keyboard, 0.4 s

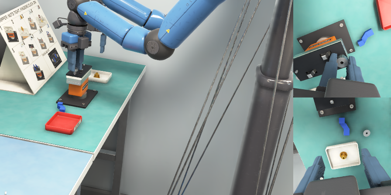R -151 527 1664, 0 100 0, -98 0 18, 70. L -188 539 1463, 0 100 0, -67 0 -74, 20. Base. Camera 1541, 5 39 92, 99 -12 0

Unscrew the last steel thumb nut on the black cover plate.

L> r1 z15
